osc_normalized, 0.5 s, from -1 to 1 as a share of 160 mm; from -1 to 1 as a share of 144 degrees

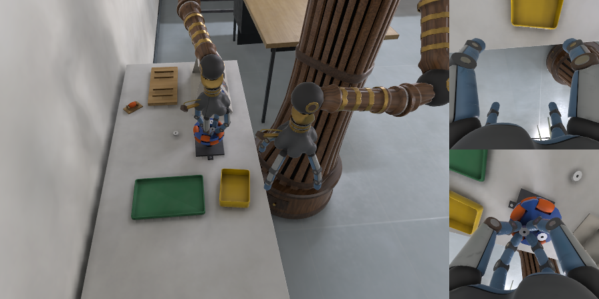R 643 -88 125, 0 0 -100, -91 -42 0, 21, tips 0 -21 178, 21 -1 177, 0 20 177, -19 0 178. L 642 265 197, 0 0 -100, 0 -100 0, 195, tips 0 110 179, 110 0 179, 0 -110 179, -110 0 179. Base. Camera 1257 544 991, -49 -45 -75, -69 72 2

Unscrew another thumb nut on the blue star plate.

[-0.004, -0.001, 0.037, 0.000, 0.001, -0.247, 0.80, 0.000, 0.000, 0.000, 0.000, 0.000, 0.000, 0.000, 0.000, 0.000, -0.002, -0.007, -0.002, 0.000, 0.000, 0.000, 0.000, 0.000, 0.000, -1.00, 0.000, 0.000, 0.000, 0.000, 0.000, 0.000, 0.000, 0.000, 0.000, 0.000, 0.000, 0.000, 0.000, 0.000, 0.000]
